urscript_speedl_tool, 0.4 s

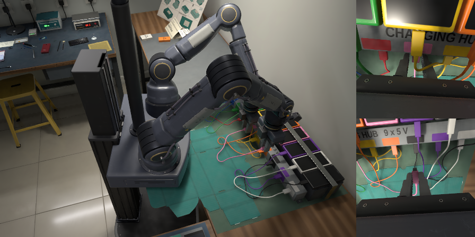R 321 851 686, 0 100 1, 29 1 -96, 12. L 299 961 887, 0 100 0, 28 0 -96, 26. Base. Camera 998, -1 71 70, 100 2 0

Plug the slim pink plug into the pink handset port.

speedl(in_tool([0.002, -0.001, 0.001, 0.00, 0.00, 0.00]), a=5) # right
rq_move(255) # right
speedl(in_tool([-0.003, 0.000, -0.044, 0.00, 0.00, 0.00]), a=5) # left
rq_move(195) # left
set_base([-0.001, 0.000, 0.000])
